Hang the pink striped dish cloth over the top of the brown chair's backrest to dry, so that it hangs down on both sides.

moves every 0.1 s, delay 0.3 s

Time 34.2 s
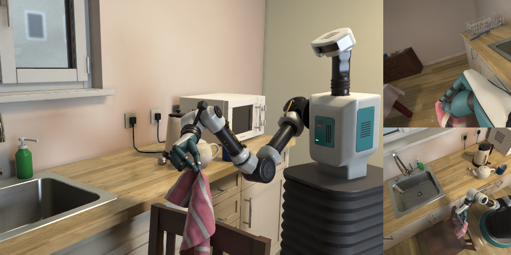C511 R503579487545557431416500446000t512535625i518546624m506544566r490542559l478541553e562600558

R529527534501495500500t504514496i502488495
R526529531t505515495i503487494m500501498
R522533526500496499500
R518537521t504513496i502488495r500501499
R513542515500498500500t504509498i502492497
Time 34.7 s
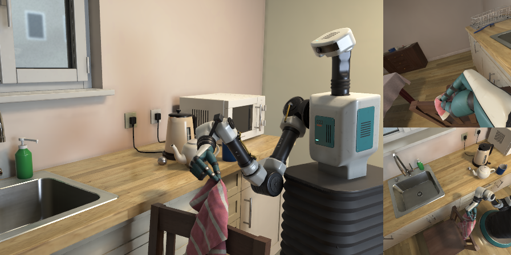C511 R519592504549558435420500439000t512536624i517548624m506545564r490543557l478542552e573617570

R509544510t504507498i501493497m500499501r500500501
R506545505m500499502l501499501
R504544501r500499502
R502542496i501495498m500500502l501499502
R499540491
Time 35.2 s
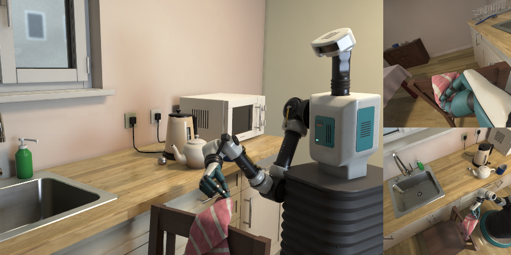C511 R527611514552557437423500437000t512535625i519547624m506545563r490543556l478542551e584627585

R497538486t504510498i501494498
R496535484
R496531484t504511497i501493497l500500499
R497526486t504512497i501491497m500500499r499500499l500501499
R498520489t504513496i502489495m500500498r499501498l500501498
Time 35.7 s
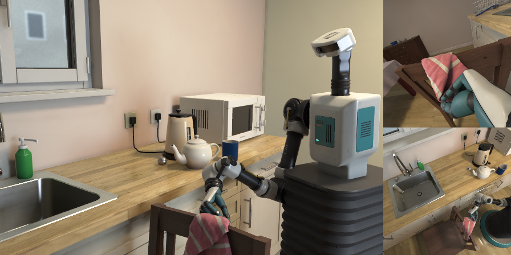C511 R527632512552557437423500436000t512535625i518546624m506544566r490542558l479541553e590630587

R499514492t504508498i501493497
R500507496t504508498i501494498r500500499l500499500
Rm500500501r500499501
R501499500l501499501
Rm500500502l501500501
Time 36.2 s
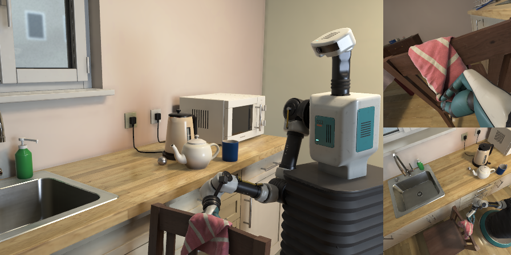C511 R525645505552557437423500436000t512535625i519546624m506545564r490543557l478542552e591629584

Rr500500501
hold
hold
R500498499
hold
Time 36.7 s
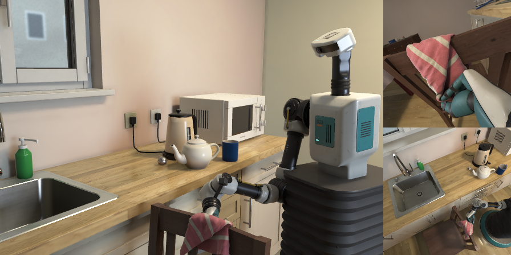C511 R525646505552557437423500436000t512536625i517547624m506544566r490542558l479541553e591629584

hold
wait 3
R501501500t504507498i501494498
R501503500t503498500i499506501m500499502r500500502l501500502
R502503501t503481501i497527503m500499505r500498503l501498503
R503502502t503470500i497542502m500500506r500498504l500499505
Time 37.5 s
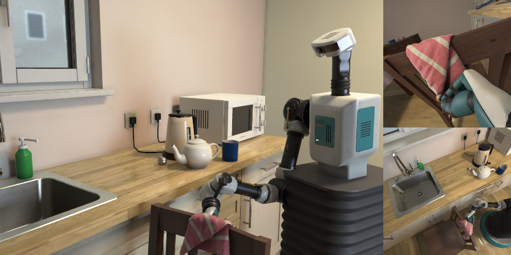C511 R524646505552557437423500437000t512536625i517547624m506544566r490542558l479541553e590629584

R504500506t502471499i499534500m500500506r500498504l500499504
R506498509t501482499i500522498m500500502l500500503
R507495515m500500502r500500502
R509490519i500504499r500500502l500500501
R509481523
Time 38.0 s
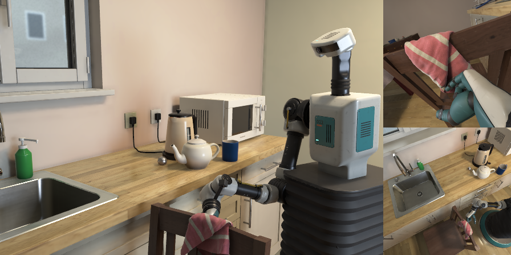C511 R525647506552557437423500437038t515510625i515582627m506544572r490540563l479539557e591630585

R509471525m500500501
R508462526r500501501
R507458526
R506462521
R505472515
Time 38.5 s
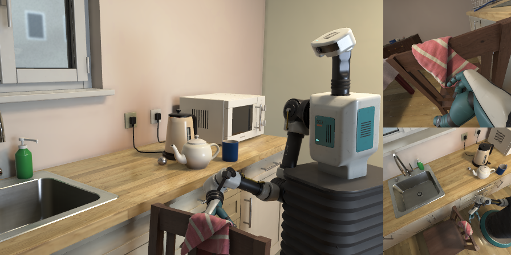C511 R528641516552558437423500437049t515502625i515590625m506544574r490540565l478539559e594632593

R504484508
hold
hold
hold
hold
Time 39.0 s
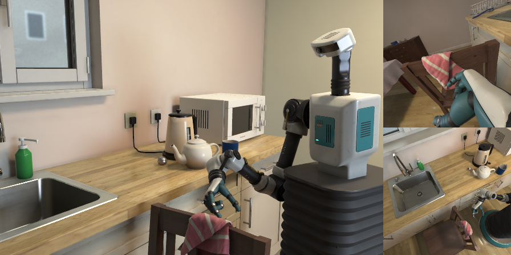C511 R530626525552558437423500437049t515503625i515590625m506544574r490540566l478539559e591632603

hold
hold
hold
hold
hold
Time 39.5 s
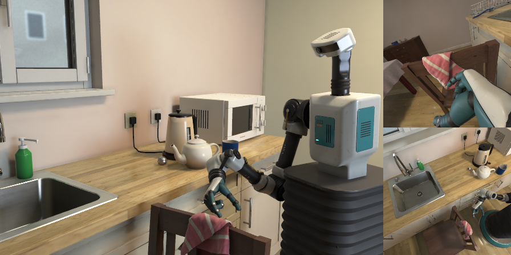C511 R531626525552557437423500437049t515503625i515590625m506544574r490540566l478539559e590632603

hold
hold
hold
hold
hold
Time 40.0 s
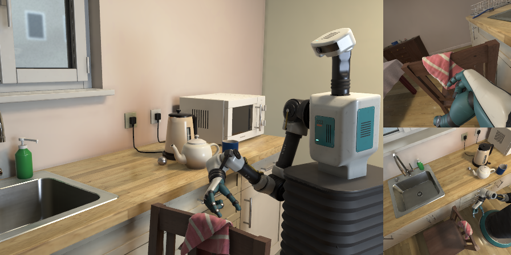C511 R531626525552557437423500437049t515503625i515590625m506544574r490540566l478539559e590632603

hold
hold
hold
hold
hold
